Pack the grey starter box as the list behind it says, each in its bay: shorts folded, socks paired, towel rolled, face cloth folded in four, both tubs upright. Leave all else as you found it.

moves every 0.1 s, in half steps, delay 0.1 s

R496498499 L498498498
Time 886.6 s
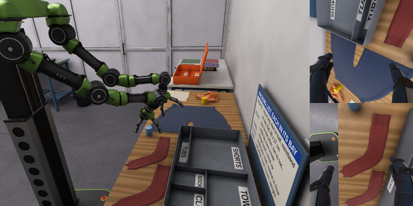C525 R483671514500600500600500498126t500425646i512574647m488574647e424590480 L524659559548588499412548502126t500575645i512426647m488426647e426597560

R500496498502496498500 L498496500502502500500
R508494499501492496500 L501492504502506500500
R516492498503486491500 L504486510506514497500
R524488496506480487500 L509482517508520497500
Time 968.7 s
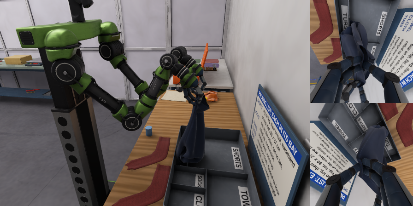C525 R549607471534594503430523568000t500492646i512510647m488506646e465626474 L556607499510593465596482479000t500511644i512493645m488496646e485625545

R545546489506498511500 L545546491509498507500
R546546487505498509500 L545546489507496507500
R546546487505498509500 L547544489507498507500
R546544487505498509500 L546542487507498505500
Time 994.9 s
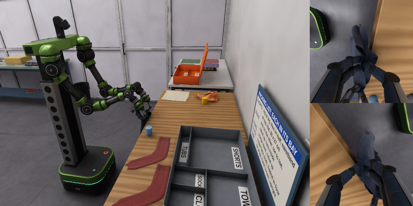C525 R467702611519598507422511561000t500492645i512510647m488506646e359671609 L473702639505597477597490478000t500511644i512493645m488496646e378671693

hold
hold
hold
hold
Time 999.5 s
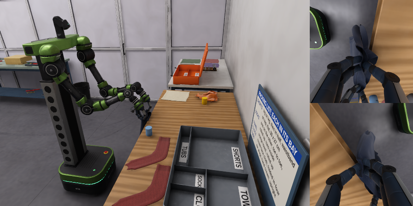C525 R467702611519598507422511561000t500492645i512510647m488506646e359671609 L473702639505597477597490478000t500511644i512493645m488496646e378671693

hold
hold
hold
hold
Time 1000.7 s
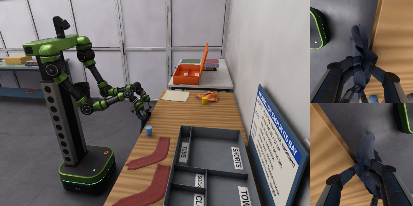C525 R467702611519598507422511561000t500492645i512510647m488506646e359671609 L473702639505597477597490478000t500511644i512493645m488496646e378671693

R519490493 L522490497
R527488492 L528488496
R533490491 L534488495
R537492488 L540490494
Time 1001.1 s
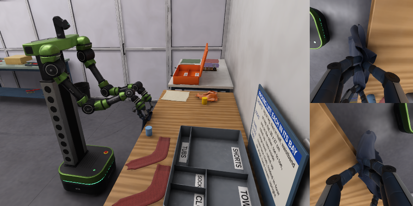C525 R472701610519598507422510561000t500492645i512510647m488506646e363669609 L478701638505597477597490478000t500511644i512493645m488496646e383668691

R541496488 L541496494
R541500488 L541500494
R539504488 L540504494
R533506489 L536504494
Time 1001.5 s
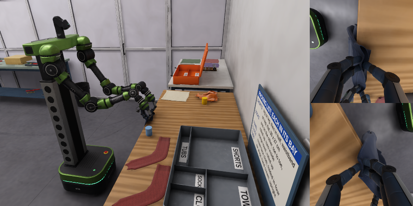C525 R479701608519598507422510561000t500492645i512510647m488506646e370664609 L486701637504597477597490477000t500511644i512493645m488496646e389664689

R527506492 L528504496
R519504493 L520502497
L512498500
L506498501
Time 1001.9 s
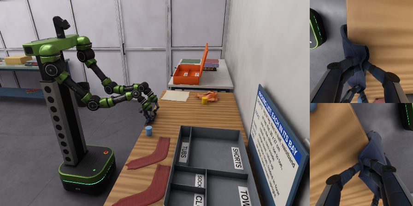C525 R484702607519598508422510561000t500492645i512510647m488506646e373662608 L490702636504597477597490477000t500511644i512493645m488495646e392661688

hold
hold
hold
hold
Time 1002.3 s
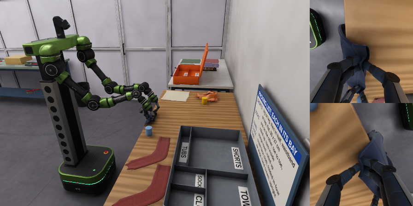C525 R484702607519598508422510561000t500492645i512510647m488506646e373662608 L490702636505597477597490477000t500511644i512493645m488495646e392661688

hold
B503500500
B510500500
B520500500
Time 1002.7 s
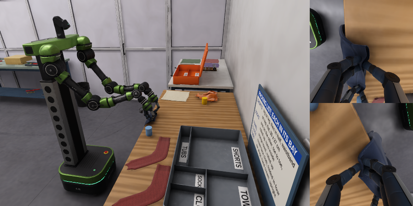C525 R485702606519598507422511561000t500492645i512510647m488506646e375662608 L492702635505597477597490477000t500511644i512493645m488495646e394661688

B529499500
B537499499
B544499499
B547499499
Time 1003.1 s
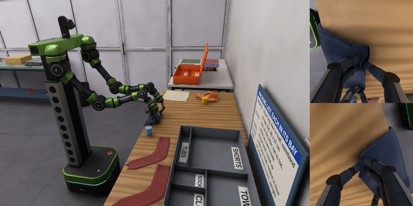C525 R500702602519598508422511562000t500492645i512510647m488506646e391661604 L507702631505597477597490477000t500511644i512493645m488495646e410661684

B548499499
B548500499
B545500500
B540499500
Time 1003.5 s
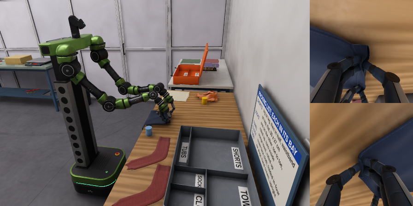C525 R521702597519598508422510562000t500492645i512510647m488506646e410662599 L528702626504597477597490477000t500511644i512493645m488495646e430661679

B533499499
B525500499
B515500500
hold
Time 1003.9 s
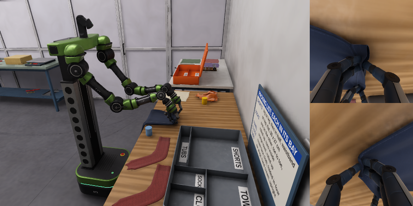C525 R532702594519598508422510562000t500492645i512510647m488506646e421662597 L539703623504597477597490477000t500511644i512493645m488495646e441661676

hold
R494498499
hold
hold
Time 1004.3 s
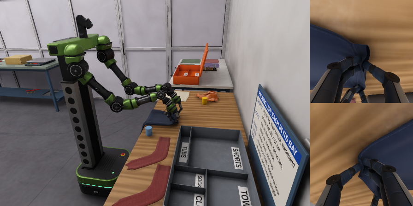C525 R531702595519598507422511562000t500492645i512510647m488506646e421662597 L538702623505597477597490477000t500511644i512493645m488496646e441661676

hold
hold
hold
hold
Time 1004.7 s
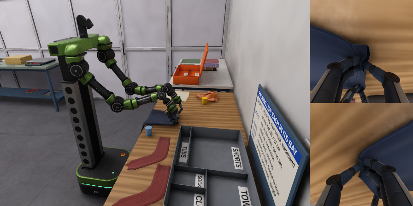C525 R532702594519598507422511562000t500492645i512510647m488506646e421662597 L539702623505597477597490477000t500511644i512493645m488496646e441661676

hold
hold
R498498500 L498498500
R498498500
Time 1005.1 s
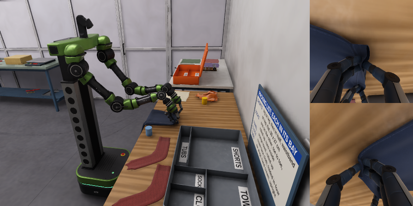C525 R532702594519598507422510562000t500492645i512510647m488506646e421662597 L539702623505597477597490477000t500511644i512493645m488496646e441661676

hold
hold
hold
hold
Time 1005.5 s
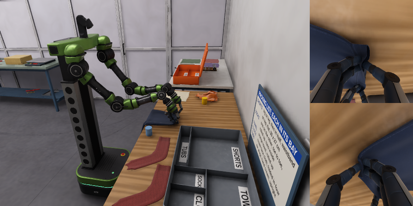C525 R532702594519598507422511562000t500492645i512510647m488506646e422661597 L538702623505597477597490477000t500511644i512493645m488496646e441661676

hold
hold
hold
hold
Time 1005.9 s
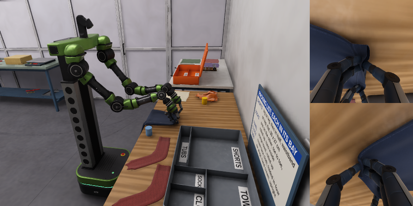C525 R532702594519598507422511562000t500492645i512510647m488506646e422662597 L538702623505597477597490477000t500511644i512493645m488496646e441661676

hold
hold
hold
hold
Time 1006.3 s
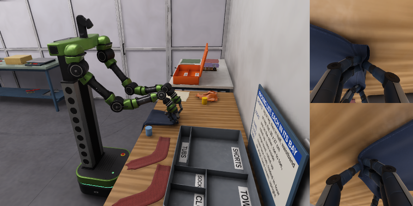C525 R532702594519598507422511562000t500492645i512510647m488506646e422662597 L539702623505597477597490477000t500511644i512493645m488496646e441661676

hold
hold
hold
hold
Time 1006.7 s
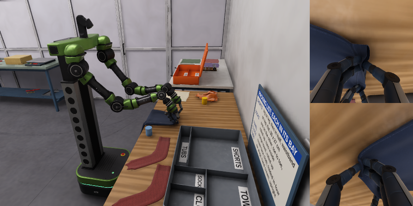C525 R532702594519598507422511562000t500492645i512510647m488506646e421662597 L538702623505597477597490477000t500511644i512493645m488496646e441661676

hold
hold
hold
hold
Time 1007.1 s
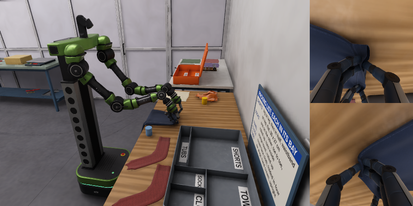C525 R532702594519598507422511562000t500492645i512510647m488506646e422662597 L538702623505597477597490477000t500511644i512493645m488496646e441661676

hold
hold
hold
hold
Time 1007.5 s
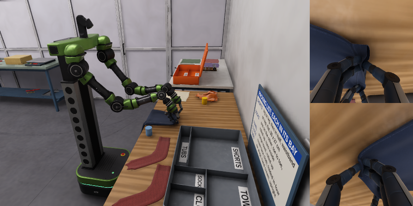C525 R532702594519598507422511562000t500492645i512510647m488506646e422662597 L539702623505597477597490477000t500511644i512493645m488496646e441661676

hold
B502500500
B508500500
B516500500
B524500500
